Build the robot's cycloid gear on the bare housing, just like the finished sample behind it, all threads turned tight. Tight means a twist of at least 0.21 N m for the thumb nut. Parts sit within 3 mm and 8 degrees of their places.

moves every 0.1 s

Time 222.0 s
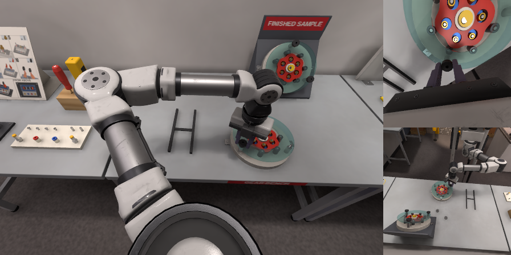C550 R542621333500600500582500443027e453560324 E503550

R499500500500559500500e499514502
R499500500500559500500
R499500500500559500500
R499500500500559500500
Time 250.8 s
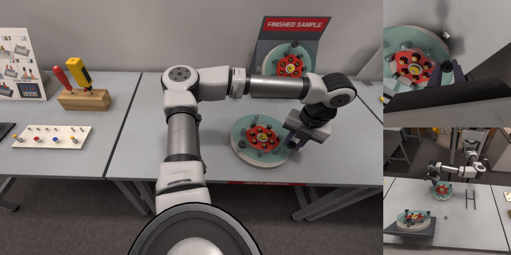C550 R583622332500600500576500435025e494566338 E503550

R499500498500560499500
R498500498500560499500
R498500498499561499500
R498500498499561500500
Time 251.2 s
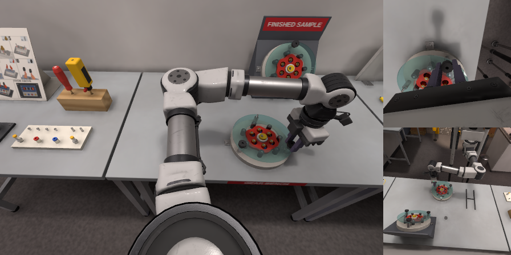C550 R583622332500600500503500400025e493568338 E503550

R498500498499560500500e499510501
R498500498499560500500
R498500498499560500500
R498500498499561500500
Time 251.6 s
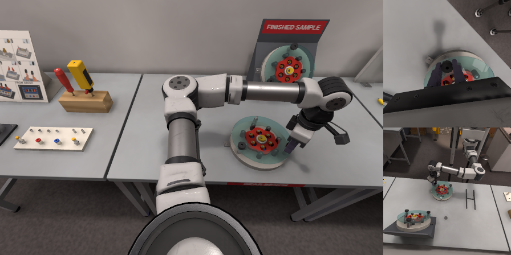C550 R583625332501600500428500430025e494573339 E503550

R498500498499561500500
R498500498499560500500e499507500
R499500498500560500500
R499500498500560500500
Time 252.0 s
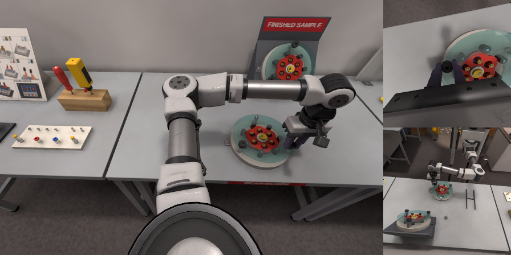C550 R583623332500600500400500507025e494573339 E503550

R499500498499561499500
R499500498499561499500
R499501498499560499500
R499501498500560499500
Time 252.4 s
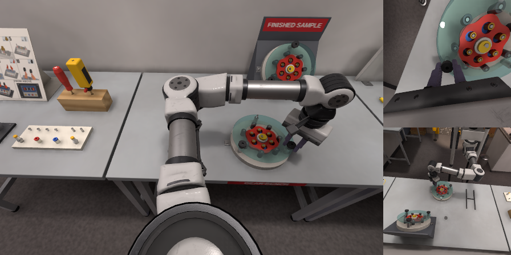C550 R583623332500600499438500578025e494574339 E503550

R499501498500560499500
R499501498499557499511e500506500
R499500498499538500500
hold
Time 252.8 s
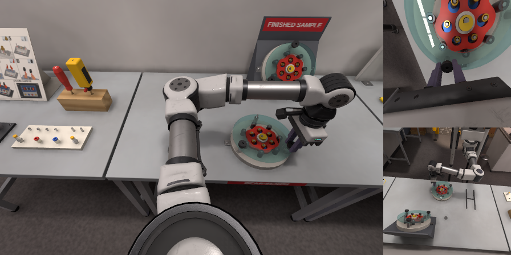C550 R583623332500600499497501600032e494575339 E503550

hold
hold
hold
R500500500500477500500
R500500500500454500500
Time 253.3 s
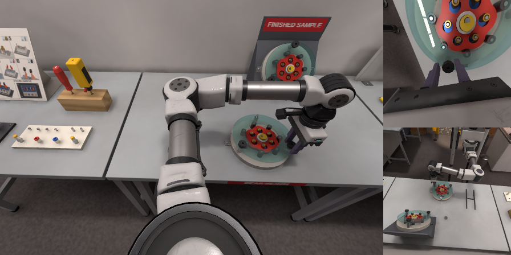C550 R583623332500600499487501599036e494575339 E503550

R500500500500442501500
R500501500500441501500e501499500
R500500500500440500500
R500500500500440500500
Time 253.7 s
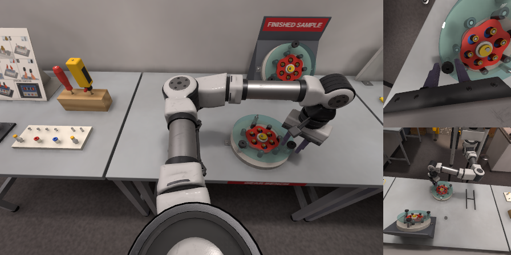C550 R583623332500600499418501558036e494573339 E503550

R500500500500441500500
R500500500500441501500e501498500
R500500500500441501500
R500500500500441500500
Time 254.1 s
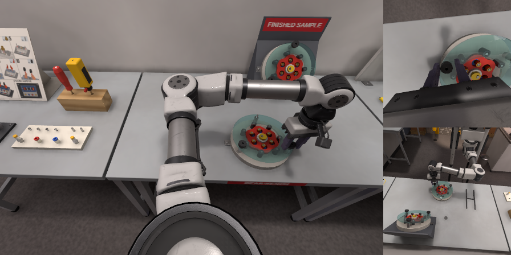C550 R583623332500600499402500478036e494572339 E503550

R500500500500441500500
R500499500500440500500e499499500
R500500500499440501500
R500500500499441500500
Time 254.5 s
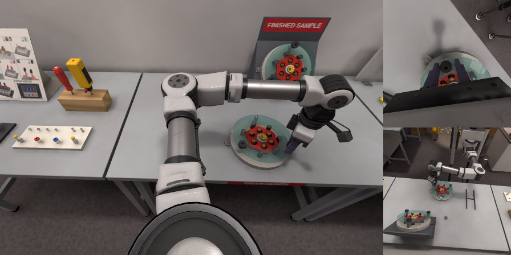C550 R583623332500600500451500413036e493572339 E503550

R500500500500441500500
R500500500500441501500
R500500500500441501500
R500500500500440501500
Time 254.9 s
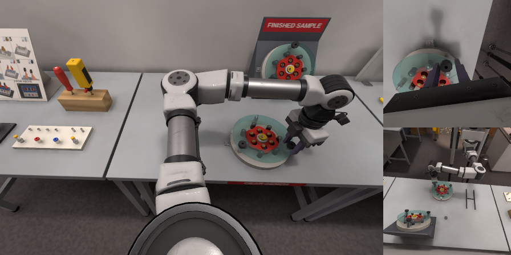C550 R583623332500600500531500405036e493569339 E503550

R500500500500440500500e499498500
R500500500500441500500
R500500500500441501500
R500500500500441501500
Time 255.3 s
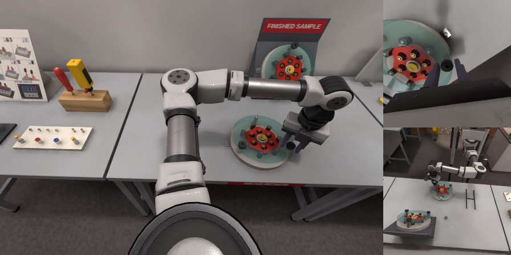C550 R583624332500600500591500459036e493568339 E503550

R500500500500441501500
R500500500500440500500
R500500500500440500500
R500500500500441501500
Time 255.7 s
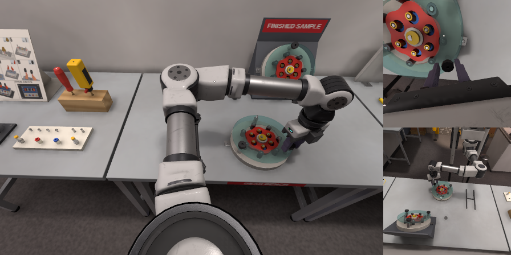C550 R583624332500600500591500541036e493565338 E503550

R500500500500441501500e501495499
R501500500500444500500
R500500500500464500500
R500499500500485500500
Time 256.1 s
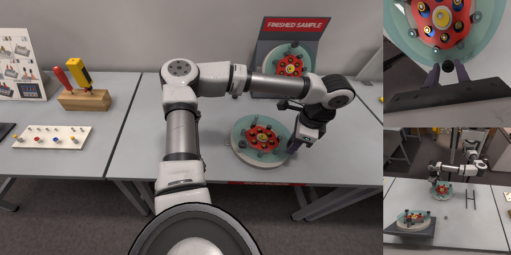C550 R583623332500600500542500591036e493562338 E503550

hold
R500500500500500500464
hold
hold
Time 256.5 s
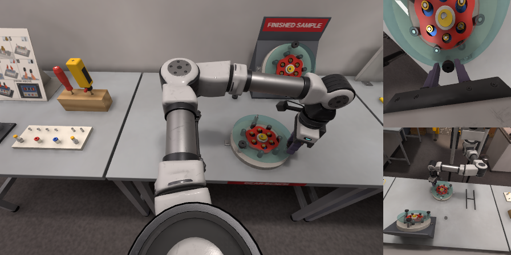C550 R583623332500600500540500592036e493562338 E503550

hold
hold
hold
hold
hold
